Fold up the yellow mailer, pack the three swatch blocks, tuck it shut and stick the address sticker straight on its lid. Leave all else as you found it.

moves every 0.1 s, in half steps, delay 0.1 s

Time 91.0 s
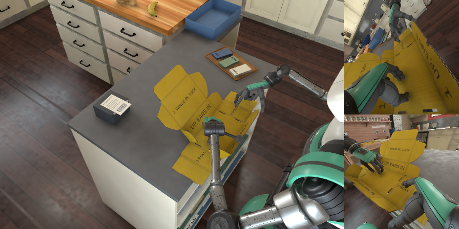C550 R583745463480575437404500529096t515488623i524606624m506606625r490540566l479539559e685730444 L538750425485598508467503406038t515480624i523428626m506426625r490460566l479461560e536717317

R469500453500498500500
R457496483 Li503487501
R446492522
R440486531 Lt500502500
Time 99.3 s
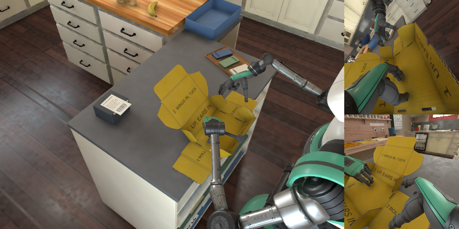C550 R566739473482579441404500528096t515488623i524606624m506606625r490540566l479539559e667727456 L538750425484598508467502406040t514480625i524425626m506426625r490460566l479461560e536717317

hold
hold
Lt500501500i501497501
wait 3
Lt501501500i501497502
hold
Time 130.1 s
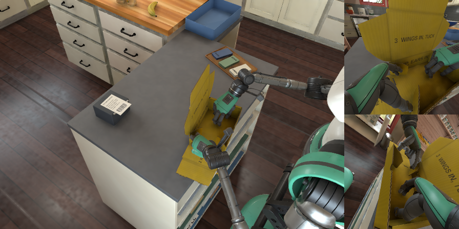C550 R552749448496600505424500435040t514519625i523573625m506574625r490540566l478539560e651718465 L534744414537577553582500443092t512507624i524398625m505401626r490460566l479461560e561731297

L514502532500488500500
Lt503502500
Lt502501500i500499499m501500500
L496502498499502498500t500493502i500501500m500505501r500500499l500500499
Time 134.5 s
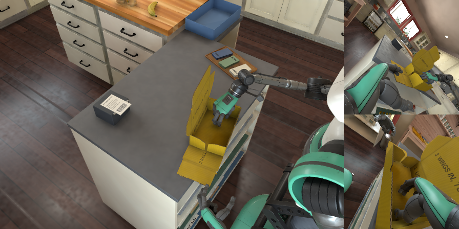C550 R552750448496600504423499436043t511515624i525573625m506574625r490540566l478539560e651719465 L538743357543503590590500457084t515503624i524404626m506404625r490460566l479461559e621731294

Rt504515499i499495500m500494499r500500497l501500498 L497504502
Rt506524496i498491499m500490497 L493536500e485496481
Rm500493498r500500497l501500497 L490570503e471494462
Rt504514498i499493499m500499500r500500497 L498576517e472494464
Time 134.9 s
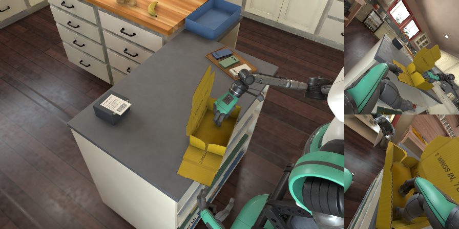C550 R552750448495600504424499436025t514529623i524572625m506566623r490540564l479539558e652718465 L538748356544503590590500456084t515503624i524404626m506404625r490460566l479461559e619731292

Rt500488503i501503501m500508502r500500502l500500502 L512562539e482494476
Rt499483503i501508502m500509502r500500502l500500502 L524532560e493490480
Rt499481503i501510502r500500502 L528508562e499490483
Rt499479503i501510503m500504501r500500502l500500501 L515500536e503494490
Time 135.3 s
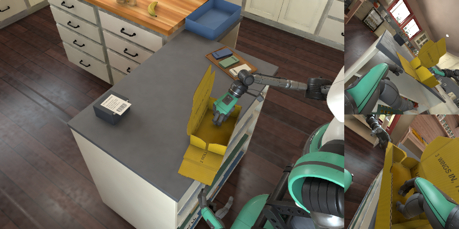C550 R551750448495600504424498435023t516532622i523569624m506572625r490540565l479539558e652719465 L541758365544503590590499456084t515503624i524404626m506404625r490460566l479461559e615730286

Rt499479503i501511503m500503501 Le500498497
Rt499479503m500503501r500500501l500500501
R497502502500500500500t500480502i501512502m500501500
Rt500481502i501513502m500499500
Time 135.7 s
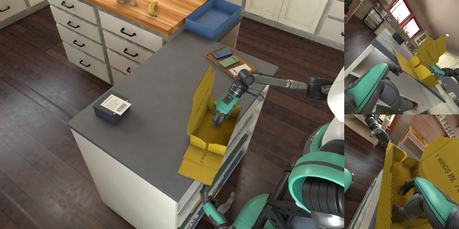C550 R552749448495600504424499436036t515522624i523571625m506575626r490540566l478539559e652718465 L542758368543503590590499457084t515503624i524404626m506404625r490460566l479461559e615729285

hold
Rt500495500i499496499
Rt500499500i499493499
Rt500503500i499493499 L501500502
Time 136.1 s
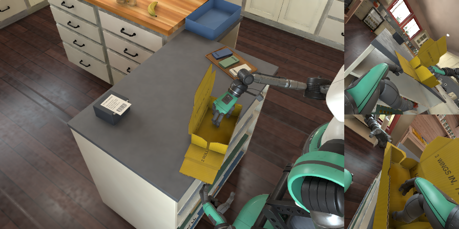C550 R551749448495600504424499436054t515508625i524579626m506574626r490540566l478539559e651718465 L542758368543503590590499457084t515503624i524404626m506404625r490460566l479461559e615729285

R505514504t500505500 L505500506
R510528503500500497500t501507500 L510500510e502496493
R511532501t501509500 L505496514e495496491
R508532501500498497500t502510500i501499500 L492490519e489502496
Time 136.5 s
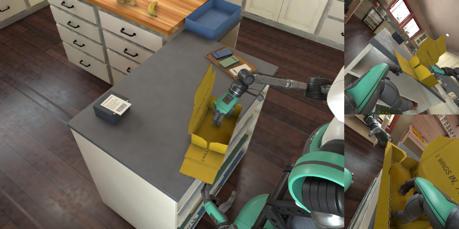C550 R552749448496600505423500436050t513510625i523575625m506574626r490540566l478539559e652718465 L544758369543503590590499457084t515503624i524404626m506404625r490460566l479461559e615728285

Rt503511500 L490476523500500500500e492500496
Rt503512500 L497464522
Rt503513499 L504462522497500502500
Rt503515499i502497500 L507470522489500506500
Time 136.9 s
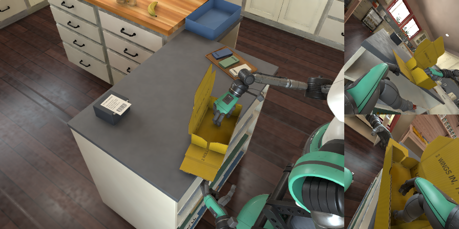C550 R552749448496600505423500436049t514512625i523577625m506574626r490540566l478539559e652718465 L543752374543504590590500457084t515503624i523404626m506404625r490460566l479461559e614728283

Rt503516499i502496500 L508476524485500507500
Rt503517499i502495500 L510476525485502507500
Rt503518498i501494500 L504478528485502509500
Rt503519498i501493500 L496484531481502512500
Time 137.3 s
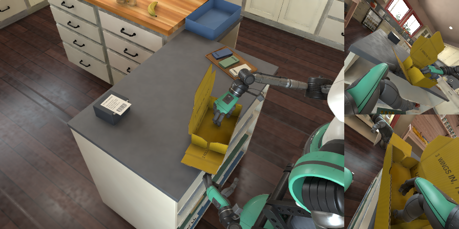C550 R552749449496600505423500436047t514514625i524577625m506574626r490540566l478539559e652718465 L545747378543515589590500456084t515503624i523403626m506404625r490460566l479461559e613725278

R504534499t504517498 L490486533481502512500i501500499
L488484534481502512500i502500499
Ri500495500 L482480536480502513500
Rt503506499 L475474542477502516500
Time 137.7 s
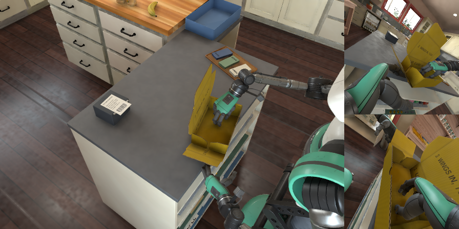C550 R552749448495600505423499436033t516526624i524574625m506574626r490540566l478539559e652718465 L544744384542532585589502455083t515503624i524406625m506404625r490460566l479461559e604723273

Rt502503500 L470476546477502515500i500496500
Rt501500500 L471484540483500511500
Rt501499501 L473488534486500508500
Rt501497501i500498501 L475488530489500509500m500501500
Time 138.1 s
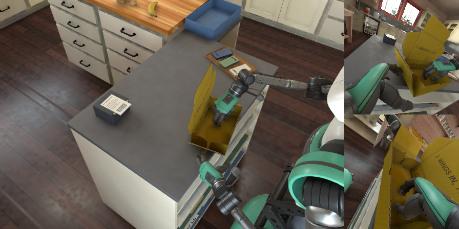C550 R552750448495600504424499436031t516528623i524573625m506574626r490540566l478539559e652718465 L538740392539547579589504454084t515503624i524404625m506404625r490460566l479461559e591725274

Rt501495501 L477488533488498507500
R507532502t501494501 L479490539484494502500
Rt501493501 L481492540484492499500
Rt500492501i500501500 L482490539486490501500
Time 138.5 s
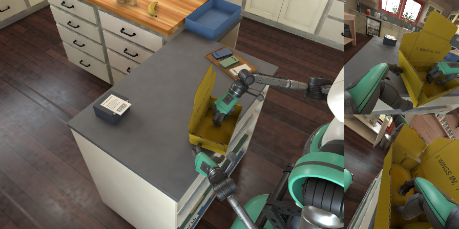C550 R552749448495600504424498435031t516527623i524571625m506574626r490540566l478539559e652718465 L533738399535557575590503456084t515503624i524404625m506404625r490460566l479461559e585731282

Rt500490502 L488490530490492507500t500503500i501495500m500496500
Rt500489502 L495490516498496517500i501494500
Rt500487502i501502501 L500488507502498526500i501495500m500497500
Rt500486502 L502488503505498529500
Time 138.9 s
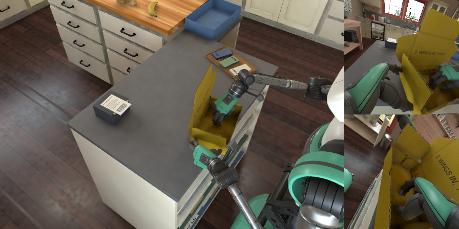C550 R552750448495600504424499435032t515526623i523572625m506574626r490540566l478539559e652718465 L531736403526563574591509460091t515505624i524399625m506401625r490460566l479461559e583735290

Rt500485502i501503501 L504488502505498529500
Rt500483502i501504501 L502488503506500528500i500501500
Rt500482502i501505501 L502490506501504527500
Rt500481502 L505492509495510526500i501501500
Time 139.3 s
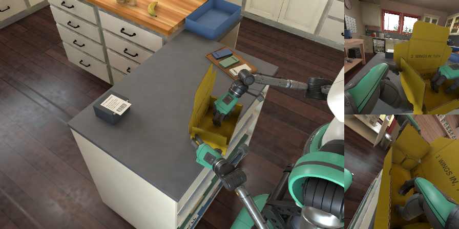C550 R552750448495600504424499435032t516525623i523571625m506574626r490540566l478539559e652718465 L531733403512564576587530462091t515506624i524398625m506401625r490460566l479461559e588735288

Rt500480502i501507502 L505492514491514522500i501501500
Rt500479502 L503496513491516517500i501502500
Rt500479502i502509502 L503498513491516512500
Rt500478501i502511501 L503498513492516509500
